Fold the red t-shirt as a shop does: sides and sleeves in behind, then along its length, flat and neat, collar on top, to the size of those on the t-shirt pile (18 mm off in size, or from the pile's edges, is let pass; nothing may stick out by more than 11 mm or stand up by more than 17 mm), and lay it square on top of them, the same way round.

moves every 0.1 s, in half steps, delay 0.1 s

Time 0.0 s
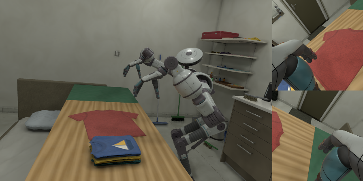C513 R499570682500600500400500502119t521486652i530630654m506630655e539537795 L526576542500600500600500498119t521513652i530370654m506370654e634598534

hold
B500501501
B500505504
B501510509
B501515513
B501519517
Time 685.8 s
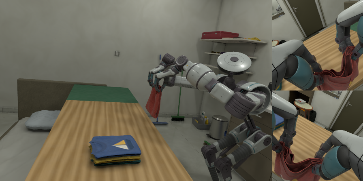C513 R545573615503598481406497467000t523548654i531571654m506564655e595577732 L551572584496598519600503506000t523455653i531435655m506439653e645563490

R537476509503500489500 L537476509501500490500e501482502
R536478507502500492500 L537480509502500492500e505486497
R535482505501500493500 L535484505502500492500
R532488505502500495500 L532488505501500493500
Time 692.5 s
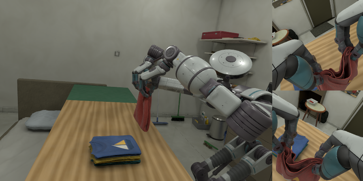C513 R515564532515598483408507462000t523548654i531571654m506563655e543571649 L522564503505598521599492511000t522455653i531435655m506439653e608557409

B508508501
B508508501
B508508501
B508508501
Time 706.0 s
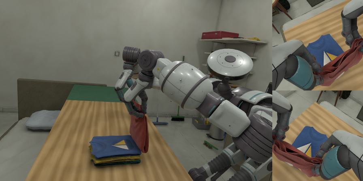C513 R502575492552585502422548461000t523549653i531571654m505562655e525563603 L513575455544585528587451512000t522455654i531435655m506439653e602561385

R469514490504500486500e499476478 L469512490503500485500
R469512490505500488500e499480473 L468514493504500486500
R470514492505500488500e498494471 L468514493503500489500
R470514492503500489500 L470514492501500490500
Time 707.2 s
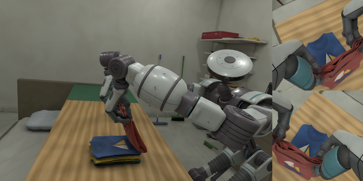C513 R487582487567574506432564464000t523549653i531571654m505561654e524561588 L498582451559574532576436509000t522455654i531435655m506439653e589559397

R498500501
hold
hold
hold
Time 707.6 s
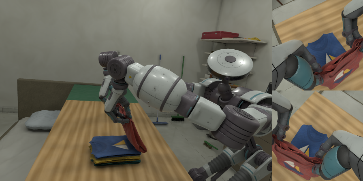C513 R486582487567574506433565464000t523549653i531571654m505561654e524560587 L498582450559574533576436509000t522455654i531435655m506439653e588559397

hold
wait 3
L500500500499500498500
hold
hold
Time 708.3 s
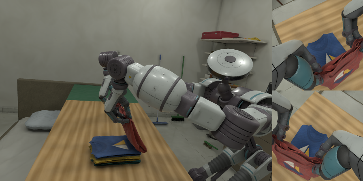C513 R486582487567574506433565464000t523549653i531571654m505561654e524560587 L498582450559574533576435509000t522455654i531435655m506439653e588559397

hold
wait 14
R499498498500502500500 L497498499
R497496499 L495498498
R495494498500502500500 L492496498500502500500
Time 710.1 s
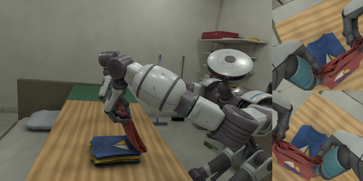C513 R486582487567574506432565465000t523549653i531571654m505561654e524560587 L497582450559574533576435509000t522455654i531435655m506439653e588559397

R495494498500502500500 L490494499500504500500
R494494497500504500500 L487492498500504500500
R493494499500504500500 L488492495500504500500
R493494499500504500500 L488492495500504500500
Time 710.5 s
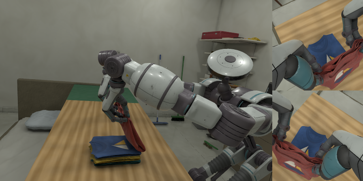C513 R485581487567574504432564466000t523549653i531571654m505561654e524560586 L495581450560574531576435507000t522455654i531435655m506439653e586558399

R494494497502504499500 L489494497500504500500
R494494497 L490494499
R496496498500502500500 L494496497
R498498501 L496498498
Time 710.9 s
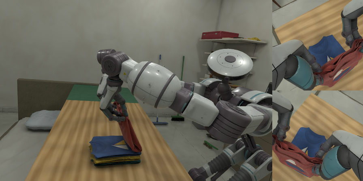C513 R484579486568574503431565468000t523549653i531571654m505561654e524558585 L493579449561573530576435505000t522455654i531435655m506439653e584557402

hold
hold
hold
hold
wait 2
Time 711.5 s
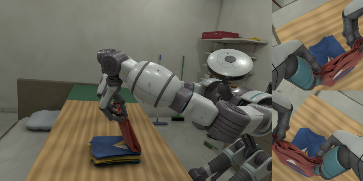C513 R484579486567574503431565468000t523549653i531571654m505561654e524558585 L493579449561574530576435505000t522455654i531435655m506439653e584557402

hold
R497504499 L497504499500502500500
R494508497 L492508498
R489512497501502497500 L489512497501502497500
R486514496 L486514496
R484518495501502497500 L482518496501500497500
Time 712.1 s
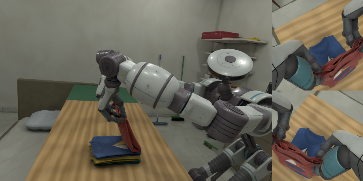C513 R482581486568573502431565468000t523549653i531571654m505561654e524559584 L492581448562573530575434504000t522455654i531435655m506439653e583557403

R481522495 L478522494501500497500
R480524493501500497500 L478524494501502497500
R480526493501502497500 L477528492
R480528493501502497500 L475530493499502498500
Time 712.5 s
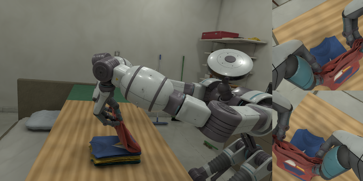C513 R478585484570572502432567469000t523549653i531571654m505561654e524561581 L487585447563572530574433503000t522455654i531435655m506439653e580559406

R478532494 L477532492
R478532494502500499500 L476530495499502498500e484502521
R478532494502500499500 L478530494
R481528495e501504481 L480528493
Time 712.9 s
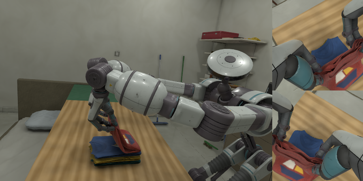C513 R474592483571571502433568470000t523549653i531571654m505561654e524563576 L482592446565571529573432503000t522455654i531435655m506439653e576560410

R483528494e501500486 L483528494502500499500
R485524495500502500500e501506486 L485524497
R486522496e499508487 L486522496
R489516497 L489514497
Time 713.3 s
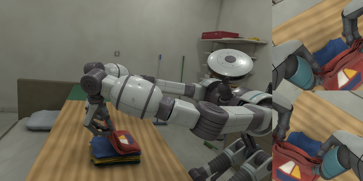C513 R470597482571570502433568471000t523549653i531571654m505561654e524564573 L479597444565570529573431502000t522455654i531435655m506439653e573562414

R495512498 L494514497
R497506499500500500500
hold
hold
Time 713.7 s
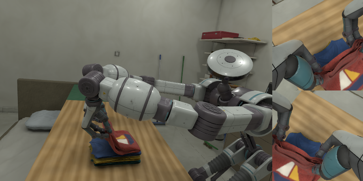C513 R469599482571570502433568471000t523549653i531571654m505561654e524565571 L478599444565570529573432502000t522455654i531435655m506439653e572563415

L500500500
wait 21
R497504499 L497504499499500498500
R494508497 L495510498
R489516497 L489516497
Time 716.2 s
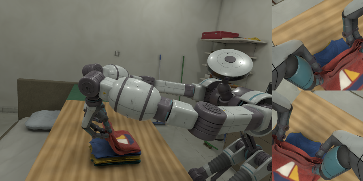C513 R469599481571570502433568471000t523549653i531571654m505561654e524565571 L478599444565570529573431502000t522455654i531435655m506439653e572563416

R488520495501500497500 L486520496
R485524495 L484524495
R483526494 L484526495
R481530495 L483530494501500497500
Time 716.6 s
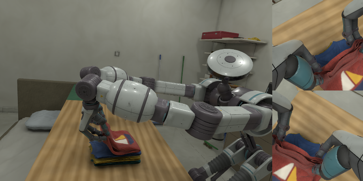C513 R467603481572570502434569471000t523549653i531571654m505561654e525566567 L475603443565570529572431502000t522455654i531435655m506439653e570564419

R483532494502500499500 L483532494
R482534496501500497500 L481534495
R484534495 L483532494
R484532495 L484532495499500498500
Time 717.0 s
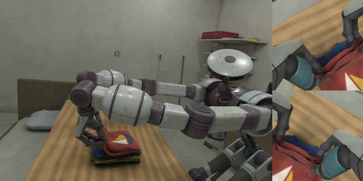C513 R463609479573569502435570471000t523549653i531571654m505561654e526568561 L472610442566569530571430502000t522455654i531435655m506439653e566567425

R488530495 L486530496
R489528497502500499500 L487528498
R490524499 L489524497500500500500
R493518495 L493518499
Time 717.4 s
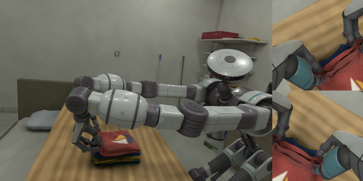C513 R460616479573568502435571471000t523549653i531571654m505561654e527570555 L469616441567568530571429502000t522455654i531435655m506439653e563569431

R495514498500500500500 L495512498
R497508499 L497506499
hold
hold
